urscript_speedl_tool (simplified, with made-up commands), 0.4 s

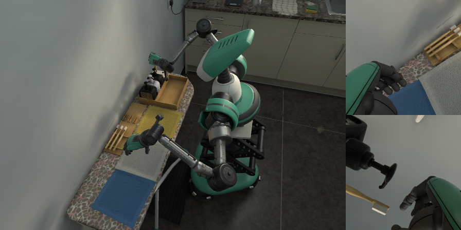R -167 930 1333, 4 22 97, -100 -2 4, 15, tips 15 26 124, 15 68 125, 6 43 74, -10 40 66, -22 39 60. L -198 887 544, -1 100 0, 95 1 -30, 59, tips 15 -10 124, 21 -84 125, 4 -84 125, -12 -84 122, -28 -86 109. Base. Camera 1903, -4 76 65, 100 5 0

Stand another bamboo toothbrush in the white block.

right: speedl(in_tool([-0.032, -0.054, -0.173, -0.02, 0.24, 0.07]), a=5)
right: rq_move(228)
right: set_thumb([0.000, 0.008, 0.000])
right: set_index([0.001, -0.009, 0.000])
right: set_middle([0.000, 0.000, 0.000])
right: set_ring([0.000, 0.000, 0.000])
right: set_little([0.002, 0.000, 0.000])
left: speedl(in_tool([0.000, 0.000, 0.000, 0.00, 0.00, 0.00]), a=5)
left: rq_move(97)
left: set_thumb([0.000, 0.000, 0.000])
left: set_index([0.000, 0.000, 0.000])
left: set_middle([0.000, 0.000, 0.000])
left: set_ring([0.000, 0.000, 0.000])
left: set_little([0.000, 0.000, 0.000])
set_base([0.000, 0.000, 0.000])
